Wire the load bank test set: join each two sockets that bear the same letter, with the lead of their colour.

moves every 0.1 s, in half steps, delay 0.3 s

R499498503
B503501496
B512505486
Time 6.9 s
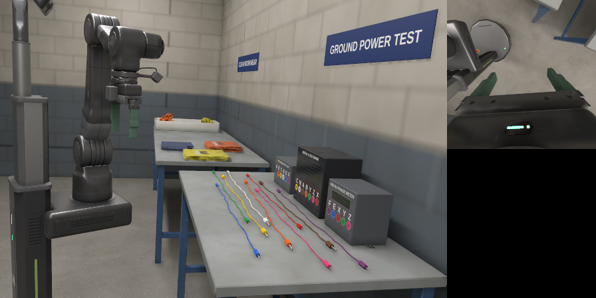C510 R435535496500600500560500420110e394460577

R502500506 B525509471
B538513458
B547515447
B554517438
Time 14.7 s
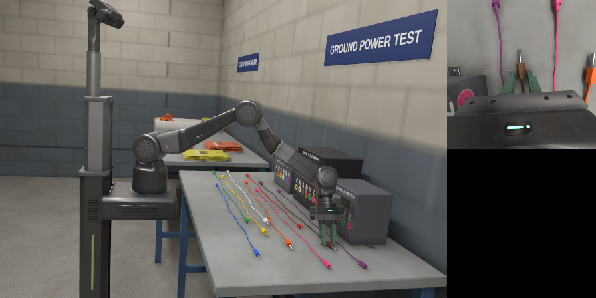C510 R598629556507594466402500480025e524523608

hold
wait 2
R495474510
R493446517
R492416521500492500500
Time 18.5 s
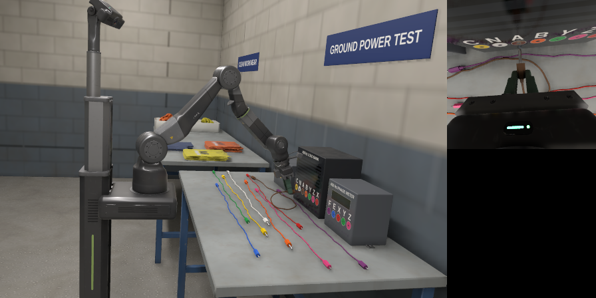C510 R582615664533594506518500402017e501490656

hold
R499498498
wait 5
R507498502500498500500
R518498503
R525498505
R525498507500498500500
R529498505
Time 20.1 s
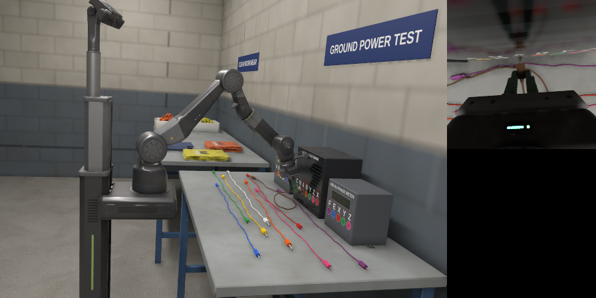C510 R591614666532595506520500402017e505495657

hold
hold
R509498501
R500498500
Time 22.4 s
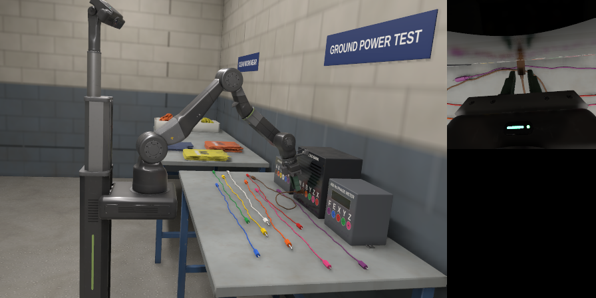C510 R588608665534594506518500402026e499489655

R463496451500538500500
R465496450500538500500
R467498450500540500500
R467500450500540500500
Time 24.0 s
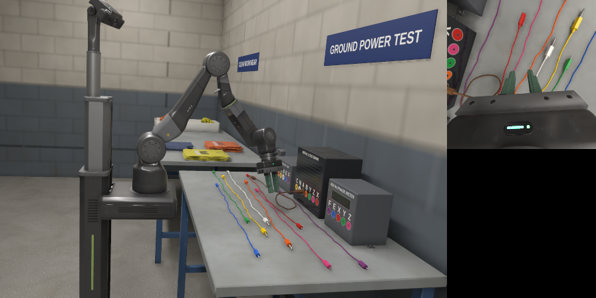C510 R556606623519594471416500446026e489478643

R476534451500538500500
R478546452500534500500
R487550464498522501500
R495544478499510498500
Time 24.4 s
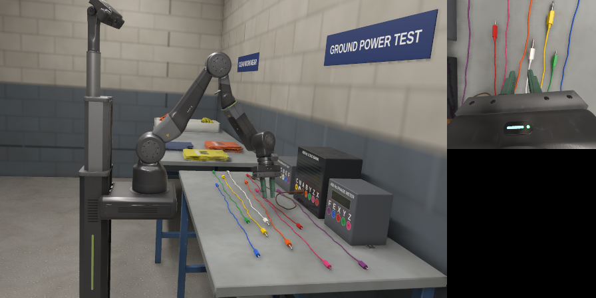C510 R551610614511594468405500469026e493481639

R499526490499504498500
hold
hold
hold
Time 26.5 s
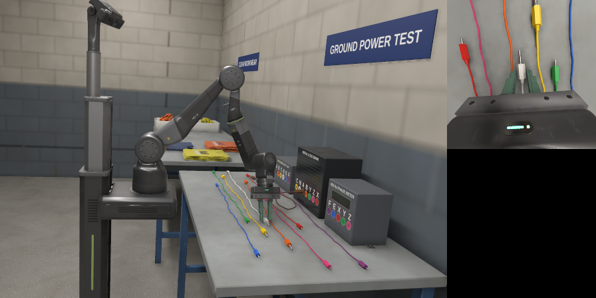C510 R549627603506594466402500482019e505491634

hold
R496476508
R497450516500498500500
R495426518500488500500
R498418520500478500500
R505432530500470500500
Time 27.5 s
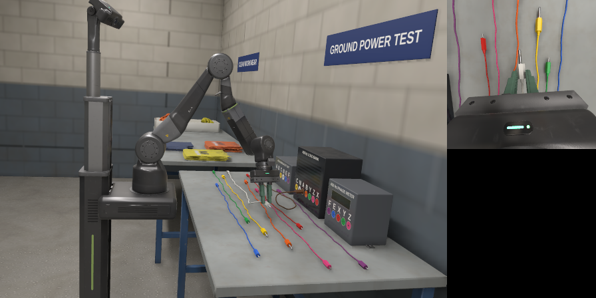C510 R550608611513594468408500462017e491478638

R520492557500464500500
R518494557500464500500
R516496558502464499500
R519496559502464499500
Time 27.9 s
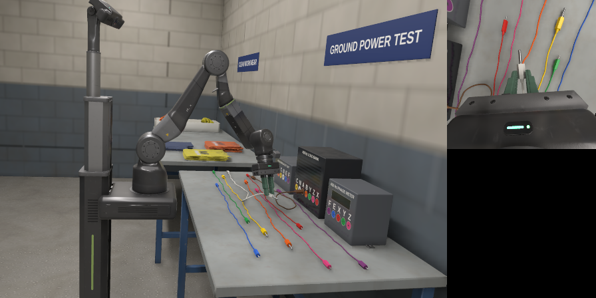C510 R554606622520594472419499441017e488477643

R518496557500464500500
R518498557500464500500
R518498557502464499500
R518498557502464499500
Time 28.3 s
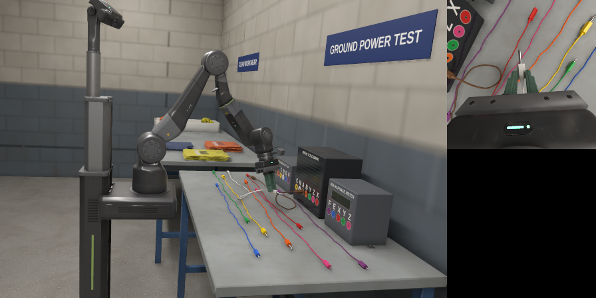C510 R559605636527594479441499419017e487477647

R519500559500464500500
R518502557500464500500
R520502557502464499500
R522502556502464499500
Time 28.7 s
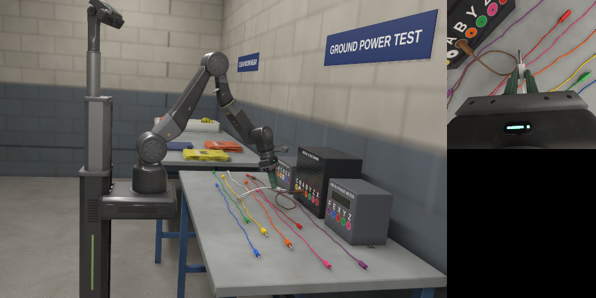C510 R564605648532594488465500406017e488478651

R524504555500462500500
R526506555500464500500
R528510554500464500500
R534516552500468500500
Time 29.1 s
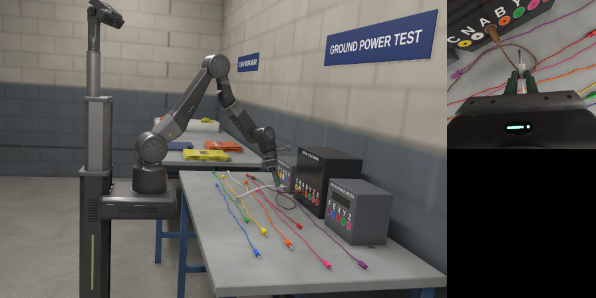C510 R569606661534594497492500400017e490481655

R540524546502474499500
R539526530502484499500
R532524515
R516514505
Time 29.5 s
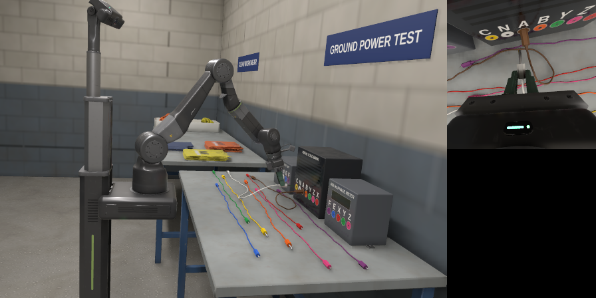C510 R576609671533594504513500401017e495487660

R504504501499500498500
hold
hold
R506496498
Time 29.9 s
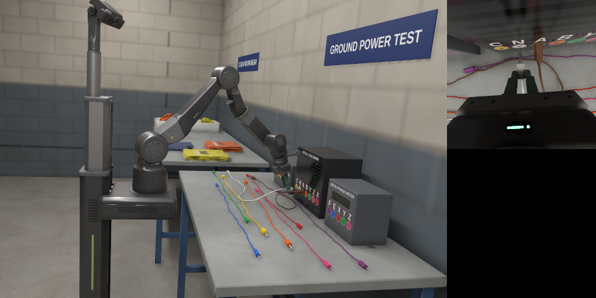C510 R582614674534594506518500402017e499491661

R515496500
R521496502
R525498505501498502500
R529498505
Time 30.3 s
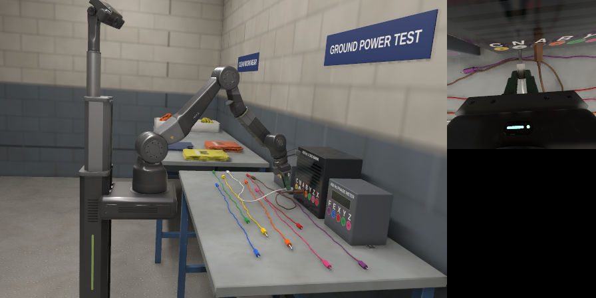C510 R583613674534594506518500402017e500491661

R532498507
R533498506
R540496508
R533498506
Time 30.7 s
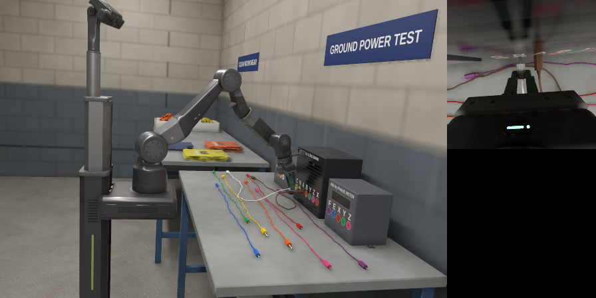C510 R588613675532595506519500402017e503495662

R520498504
R518496505501500491500
hold
hold
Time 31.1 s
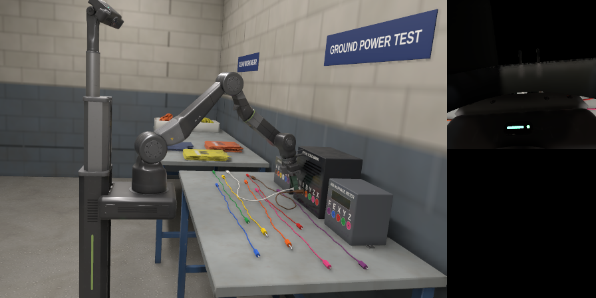C510 R591613676530595506519500402017e505497662

R509496501
R500496500
R497498499
R497498499501500497510
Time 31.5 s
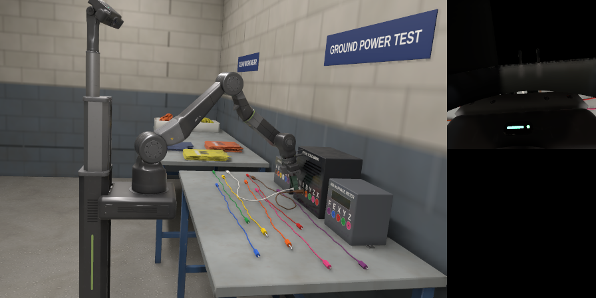C510 R591613676531595506519500402017e504496662

R497498499501500497509
hold
hold
hold
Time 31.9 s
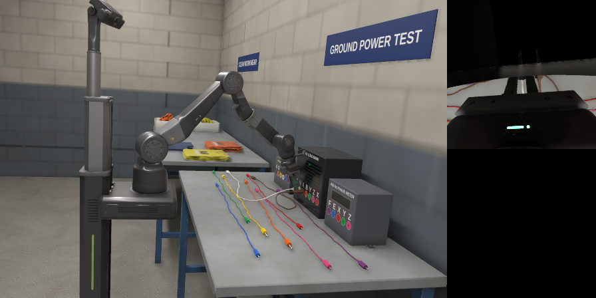C510 R591613676533594507519500402017e504495662

hold
hold
hold
R488474495
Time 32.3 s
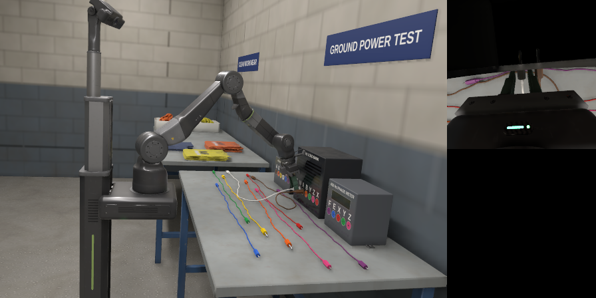C510 R591613676534594507519500402026e504495662

R473452496500498500496
R449446512500492500500
R434456531498484501500
R439472557498474501500
R452488578501466502500
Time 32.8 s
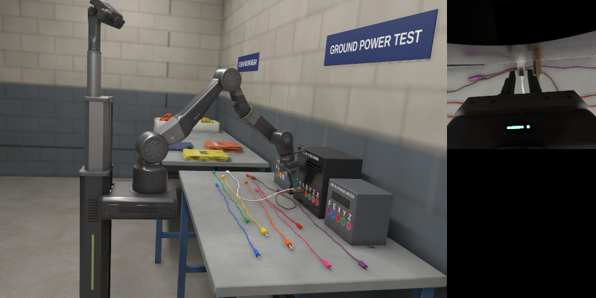C510 R585606676534594508522500402026e497489660

R463498587501464502500
R467500586500462500500
R467502586500462500500
R467502586502462499500
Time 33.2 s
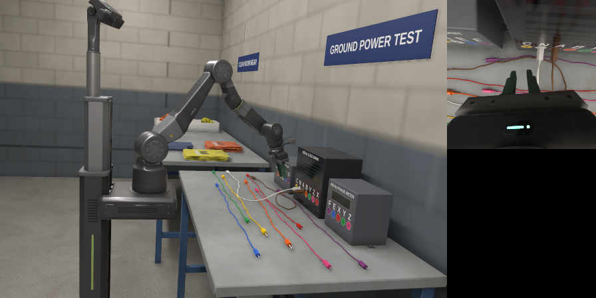C510 R575602689531594514540500408022e490485665

R469502586503462501500
R468500584501462502500
R469500586500462500500
R469500586502462499500
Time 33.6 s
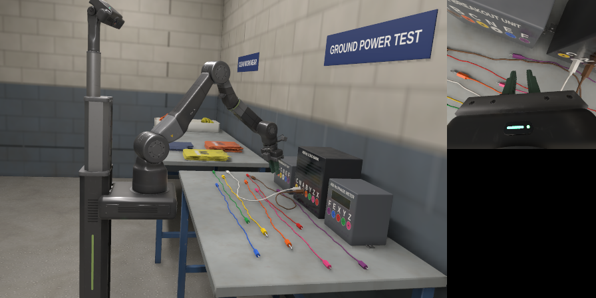C510 R569603709526594522564500423022e488486672

R468502584502462499500
R468500584500464500500
R468502584500464500500
R467500582500462500500
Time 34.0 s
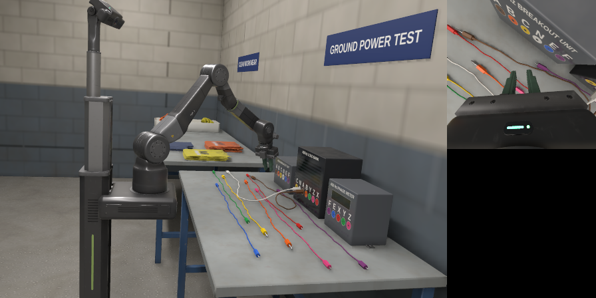C510 R563603728519594528583500445022e487490680

R467502582501462502500
R468502584503462501500
R467506582502462499500
R467510582500462500500
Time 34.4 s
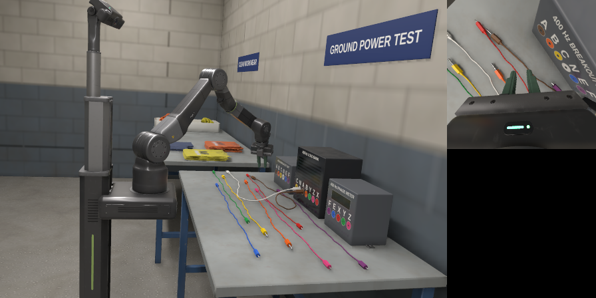C510 R556604746510594532595500470022e486495688

R467516582500464500500
R471526579502464499500
R473538574502470499500
R476550564500480500500
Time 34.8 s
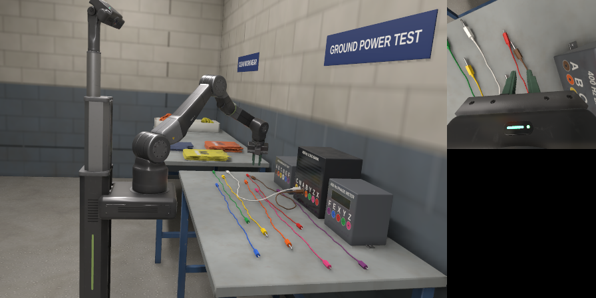C510 R549607767499594533600500502022e486504698

R482552543500488500500
R492544521
R498524507
R498506501502500499500
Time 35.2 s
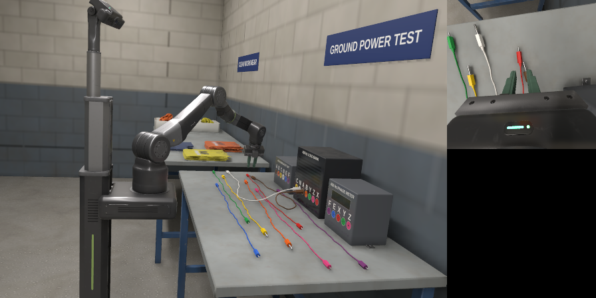C510 R545616781494594532598500518022e487517707

hold
hold
hold
hold
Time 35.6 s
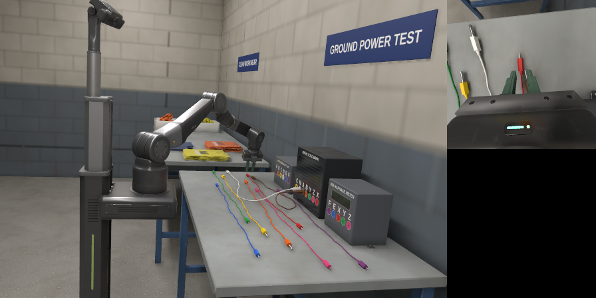C510 R544621783494594533598500519022e487520709

hold
R499498496
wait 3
R494500481
R490502463
R490508455
R490518457
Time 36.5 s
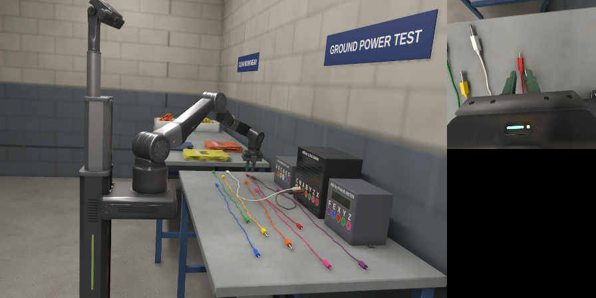C510 R544621780493594533598500519022e487519708

R493524473
R499520490
R510514499
R520504502
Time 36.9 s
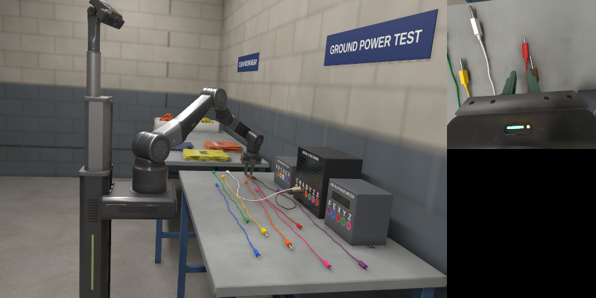C510 R542625773494594533598500519022e487515705

R524498503
R522498503
R513488502
R499476503503500501500
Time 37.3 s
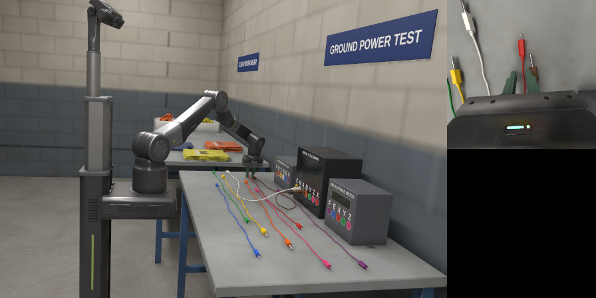C510 R546626774494594533598500519021e490518706

R487470517
R481472533
R482482537
R486490530
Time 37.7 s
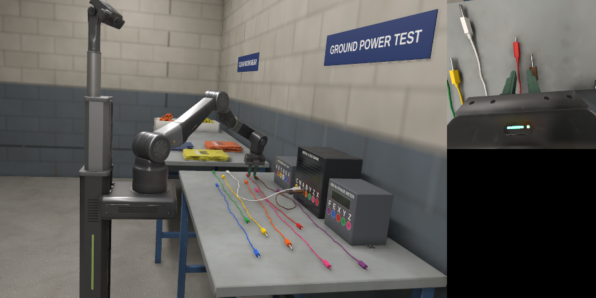C510 R547623776493594534598500519022e489518705

R492494515
hold
hold
R498510507500502500500
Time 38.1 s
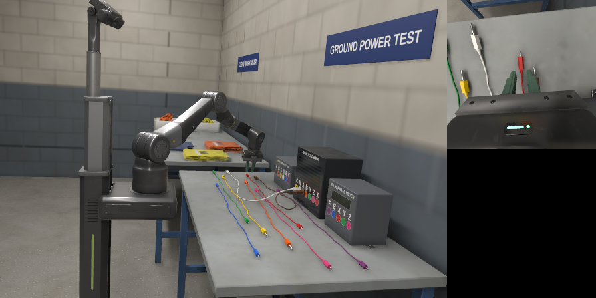C510 R544620782493594534598500519022e487519708

R495520516499502498500
R495526516
R497524509
R497524505
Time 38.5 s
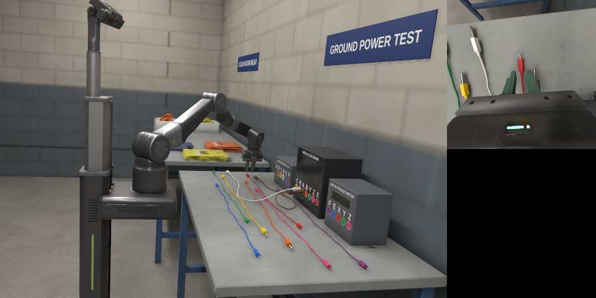C510 R544623784494594534598500518022e487522710

R497520505
R497510503
hold
R497498499500500500478
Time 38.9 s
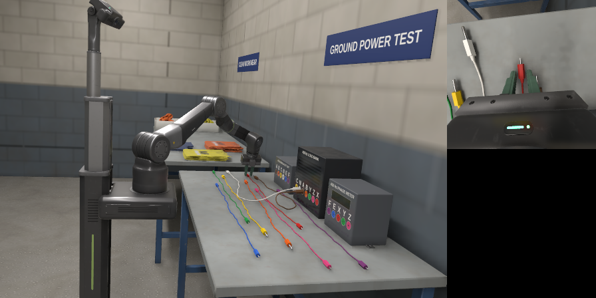C510 R543628787494594534598500518022e487526712

hold
hold
hold
hold
hold
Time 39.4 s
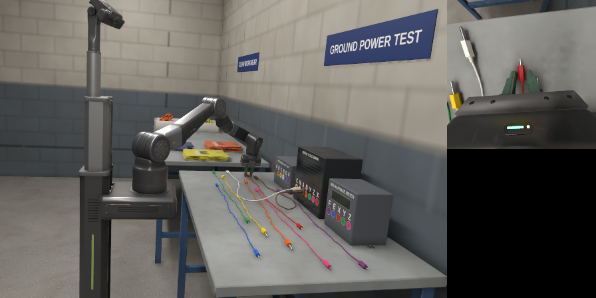C510 R543629787494594533598500518014e487526712

R501474489
R503444482
R505414477502504499500
R505404469500510500500
R513418443500516500500
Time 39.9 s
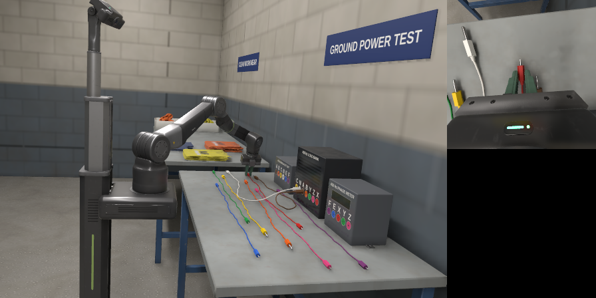C510 R544623785494594534598500518014e487522710

R521446415500520500500
R526470399500526500500
R529482394498530501500
R528490392498532501500
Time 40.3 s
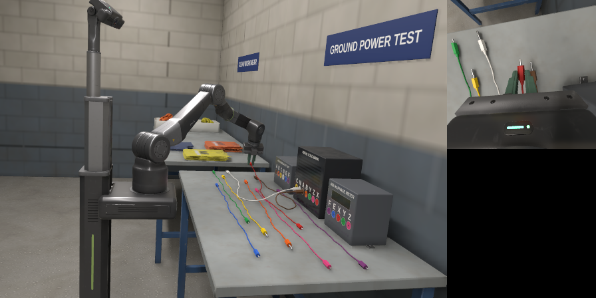C510 R547607774498594535600499507014e485507701

R528496390500532500500
R528498390500532500500
R530498390500532500500
R530498392498532501500
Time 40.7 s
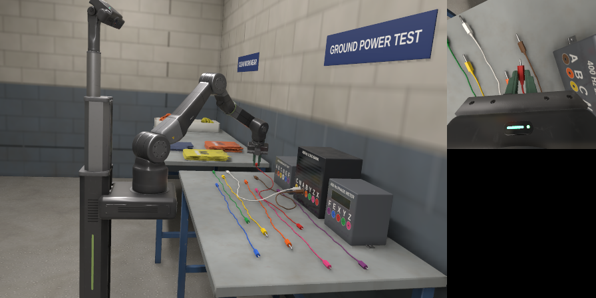C510 R553605751506594534599500484014e486495689

R530498392498534501500
R528498390500534500500
R528500390500532500500
R530498390500532500500
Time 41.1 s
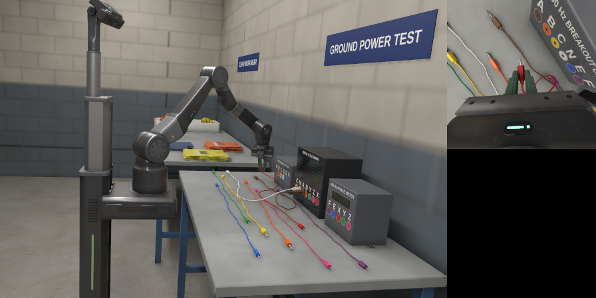C510 R559605727513594531592500460014e487489678

R530500390498532501500
R530498390499532498500
R528498390500532500500
R528498390498532501500
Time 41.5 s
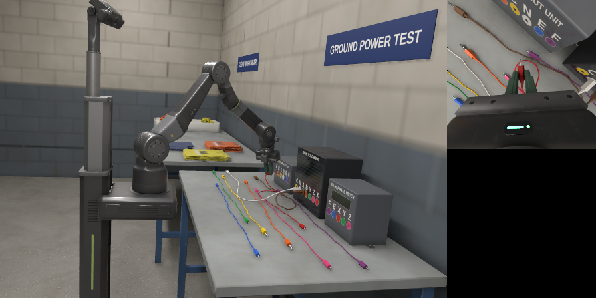C510 R566605700521594527578501437014e489485667

R528498390498532501500
R528500390500534500500
R528500390500534500500
R528500390497532499500
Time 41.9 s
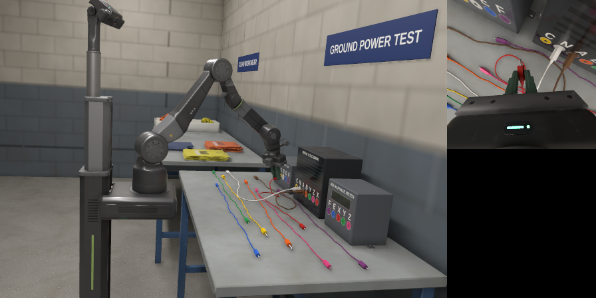C510 R571605680526594522563501422014e492483657

R528498390497532499500
R528500392500532500500
R530504398500530500500
R533508406500524500500
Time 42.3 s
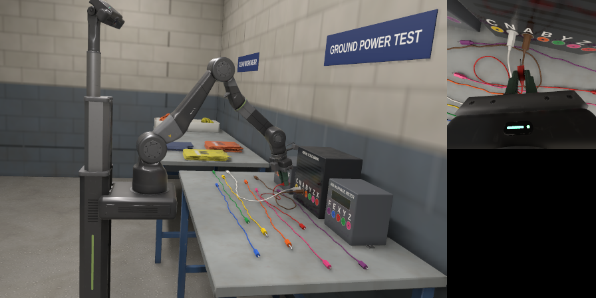C510 R577605656531594514541500409014e495483648

R535510413499520498500
R542520428499514498500
R546526446498508501500
R543530471498504501500
